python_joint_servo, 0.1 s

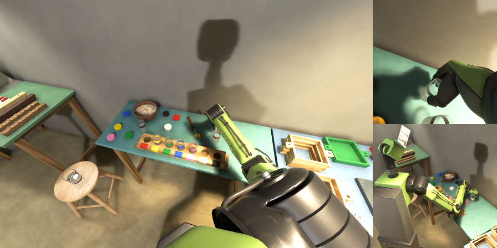R joints 14 33 85 -82 61, 508 -472 50, 0 0 -100, 43 -90 0, 33, tips 15 21 124, 24 69 125, 7 69 125, -10 40 64. Torso joints 749. Base. Head -30 49. Camera 118 -39 702, 57 -33 -75, -50 -87 0
arm.servo_j([0.244, 0.574, 1.481, -1.423, 1.070])
arm.gripper.move(0.033)
arm.move_thumb(0.015, 0.021, 0.124)
arm.move_index(0.024, 0.069, 0.125)
arm.move_middle(0.007, 0.069, 0.125)
arm.move_ring(-0.010, 0.040, 0.064)
torso.move(0.749)
base.move(0.000, 0.000, 0.000)
head.move(-0.525, 0.855)

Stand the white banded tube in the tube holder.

arm.servo_j([0.256, 0.581, 1.505, -1.471, 1.085])
arm.gripper.move(0.018)
arm.move_thumb(0.017, 0.040, 0.120)
arm.move_index(0.023, 0.058, 0.123)
arm.move_middle(0.006, 0.059, 0.122)
arm.move_ring(-0.010, 0.040, 0.061)
head.move(-0.523, 0.855)
